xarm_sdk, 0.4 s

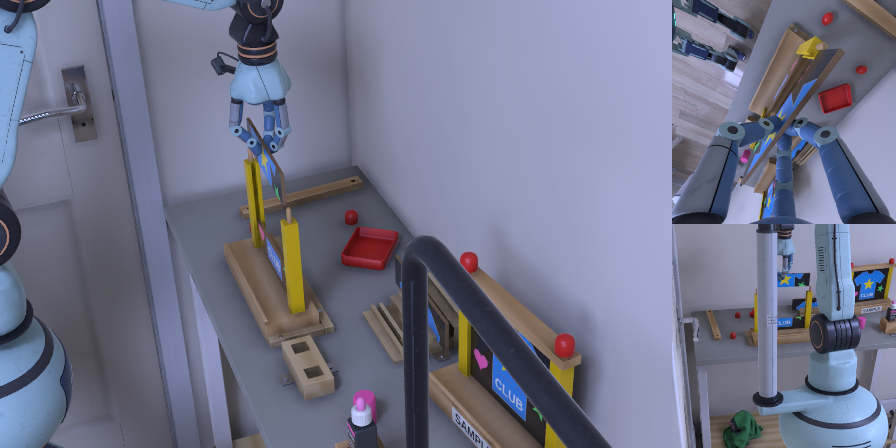R 419 60 275, -1 0 -100, 100 2 -1, 1, tips 0 -12 146, 3 4 145, -7 4 144. Base. Camera 58 -1476 1100, 25 81 -53, 95 -32 -5
arm.set_servo_cartesian([419.0, 59.7, 274.7, -179.4, 0.0, 91.0])
arm.set_gripper_position(3)
arm.move_thumb(0.0, -11.8, 145.5)
arm.move_index(3.3, 4.0, 145.0)
arm.move_middle(-6.6, 4.1, 144.1)
base.move(0.0, 0.0, 0.0)

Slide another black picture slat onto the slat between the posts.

arm.set_servo_cartesian([419.1, 59.8, 243.7, -179.3, -0.2, 91.7])
arm.set_gripper_position(140)
arm.move_thumb(0.0, 10.9, 130.8)
arm.move_index(-22.0, -12.8, 120.8)
arm.move_middle(18.9, -10.6, 122.3)
base.move(0.1, 0.0, 0.0)
